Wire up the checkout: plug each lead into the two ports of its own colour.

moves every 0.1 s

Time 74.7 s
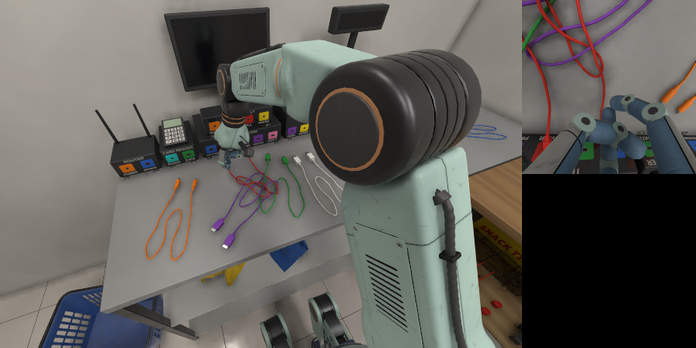C547 R474609364482598500402482496016t500529602i509505646m491505646e526526290 E479547

R500496500
hold
R500500500
hold
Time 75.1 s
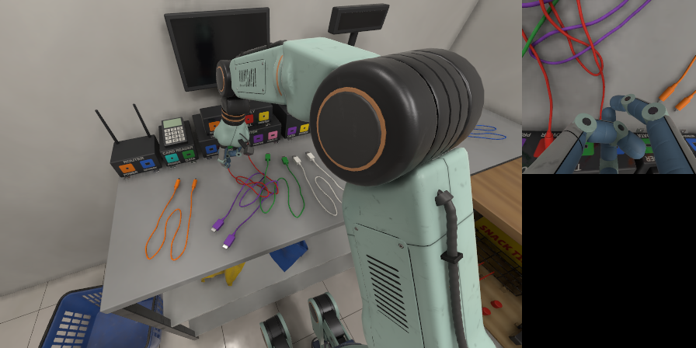C547 R474608363483598499402483496016t500528602i509505646m491505646e526526290 E479547

Ri509505500m490506500
Ri513507500m488508500
Rm489507500
hold
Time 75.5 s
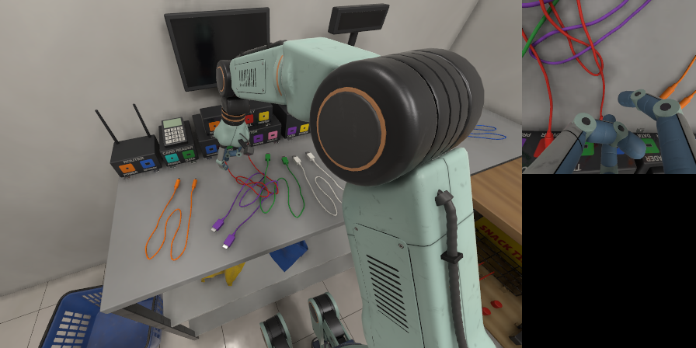C547 R474608363483598499402483496033t500529602i520511646m480511646e526526290 E479547

hold
hold
hold
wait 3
R499499503500504500500
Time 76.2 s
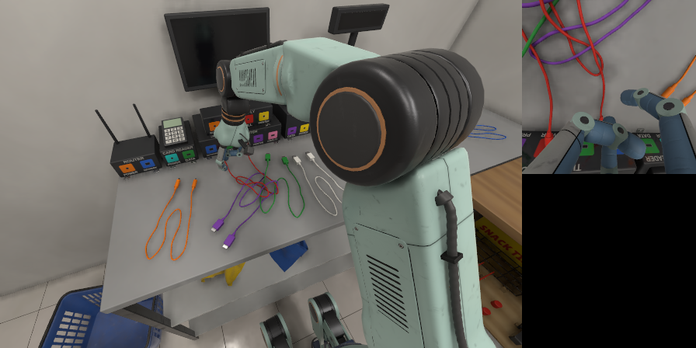C547 R474608363483598499402483496036t500529602i521512646m479512647e526526290 E479547

R498499506500509500500
R497499510500517501500
R496498513500525501500
R495497515501531501500
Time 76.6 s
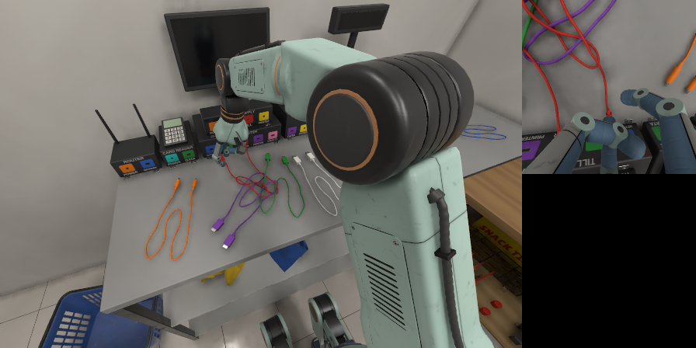C547 R473607368482598504404482520036t500528602i521512646m479512647e525527291 E479547

R494497516501533501500
R494497517501534501500
R494497517501534501500
R494498516501533501500
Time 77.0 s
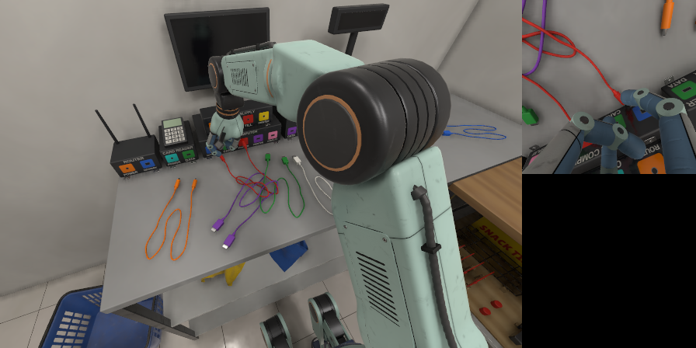C547 R470606375485598513425480564036t500529602i522512646m479512647e523529293 E479547

R494500515502532501500
R495505513502528501500
R496508509501521500500
R499510505501512500500
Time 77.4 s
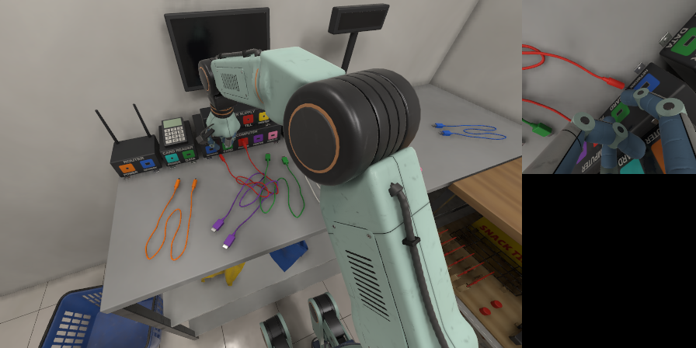C547 R468607381490598520457478587036t500528602i522512646m479512647e520533296 E479547

R500510502
R500506500
hold
hold
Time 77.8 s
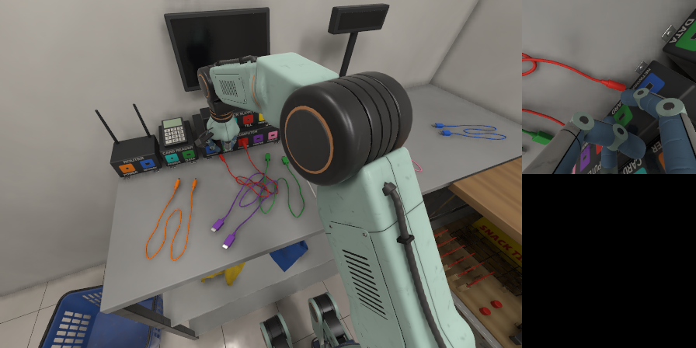C547 R468610381491597521460477589036t500528602i522512646m479512647e520533296 E479547

hold
hold
R499502499500499500500
R498504498500498500500
R498504498500497500500
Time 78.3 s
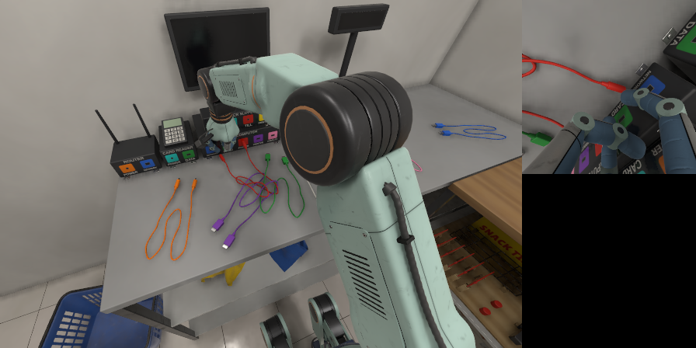C547 R468611381491597521459477588036t500529602i522512646m479512647e519533296 E479547

R498504499499497500500
R498505499499497500500
R498505498500497500500
R497504498500497500500
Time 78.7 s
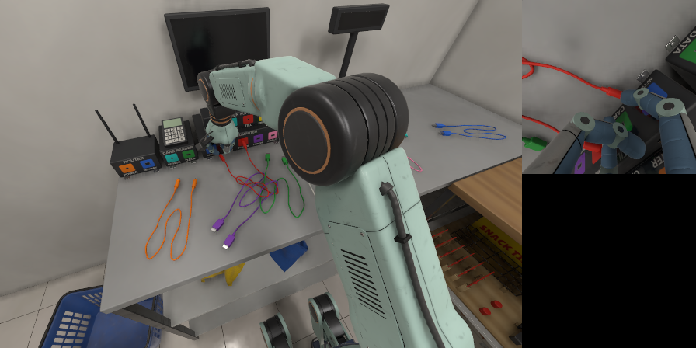C547 R467613380490597520455478586036t500528602i522512646m479512647e519533296 E479547

R497504498500497500500
R498505499500497500500
R498505498
R498505499500499500500
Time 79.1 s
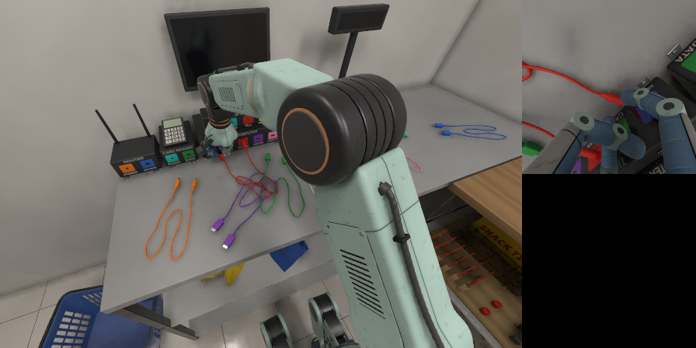C547 R466615379489597519451478585036t500529602i522512646m479512647e519534297 E479547

R499505499500499500500
R500506500
R500505500
R500505500
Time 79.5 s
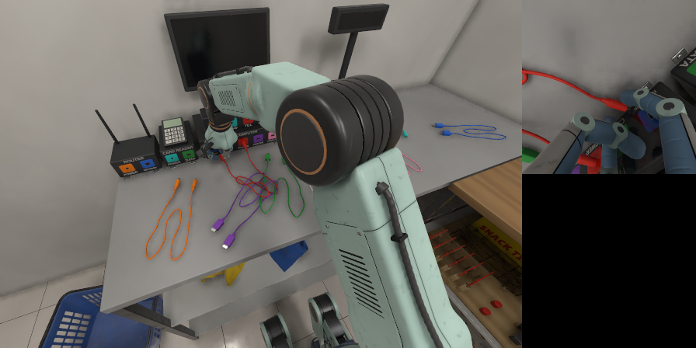C547 R466617379489597519451478584036t500528602i522512646m479512647e518534297 E479547

R500505500
R500504500
R500504500
R500504500
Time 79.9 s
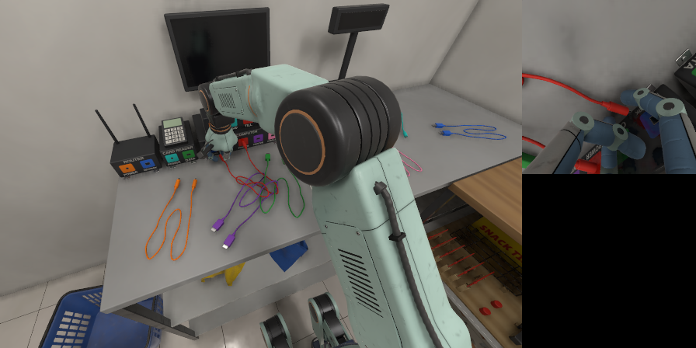C547 R466619379489597519451478584036t500528602i522512646m479512647e518535297 E479547

R500504500
R500500500
Ri500501501
Rm499499501
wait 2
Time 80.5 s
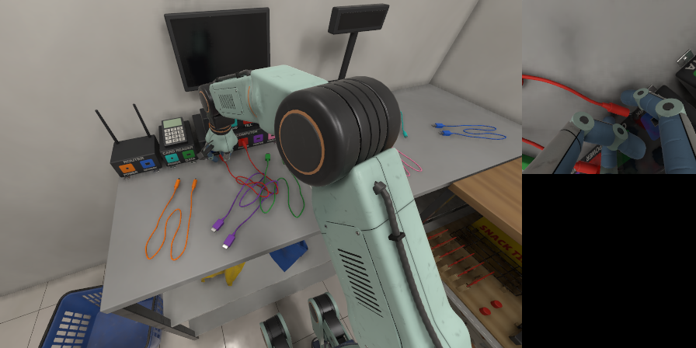C547 R466619379489597519451478584036t500529602i521513647m479512647e518535297 E479547

Rm501500500
Ri499500500
R500500500i499499500m500500499
R500499500i499499499
Ri499498499
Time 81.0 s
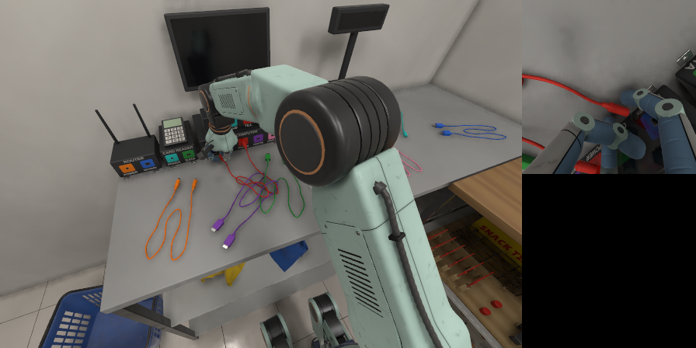C547 R466619379489597519451478584035t500529602i521512647m479512646e518535297 E479547

Ri500499499
Ri501500500
hold
hold
Ri491495500m509495500
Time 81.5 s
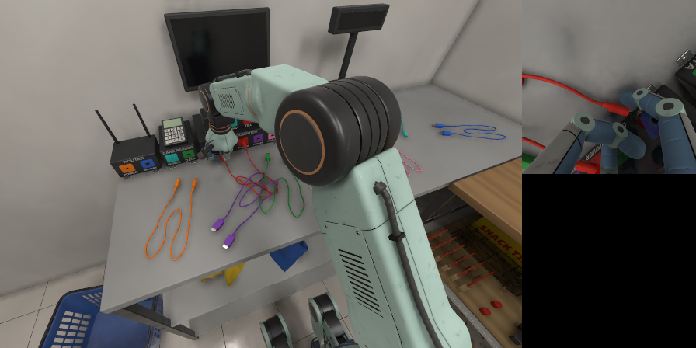C547 R466619379489597519451478584035t500528602i521512646m479512646e518535297 E479547

Ri480489493m519489493
Ri479489492m520489493
Ri483491491m518490491
Ri478490486m521490488
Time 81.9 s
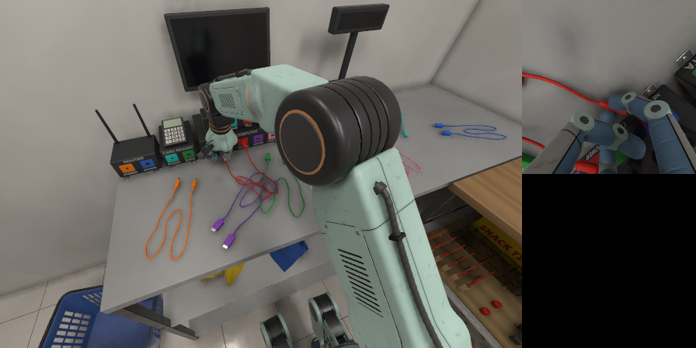C547 R466619379489597519451478584017t500529602i510502644m490503644e518535297 E479547

Ri477492486m521492488
Ri477494486m521495488
Ri478497487m521498489
Ri478498487
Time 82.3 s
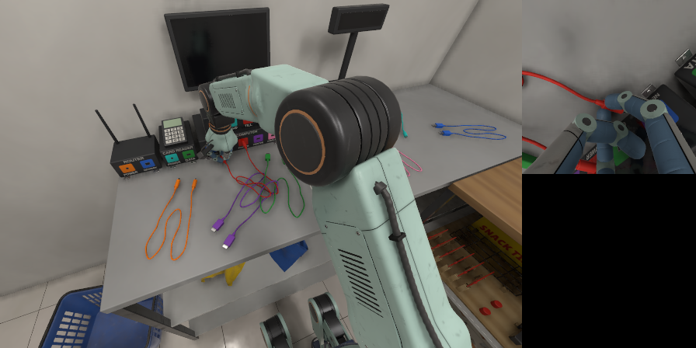C547 R466619379489597519451478584016t500528602i509498643m490499644e518535297 E479547

hold
hold
R500495500
R501487500
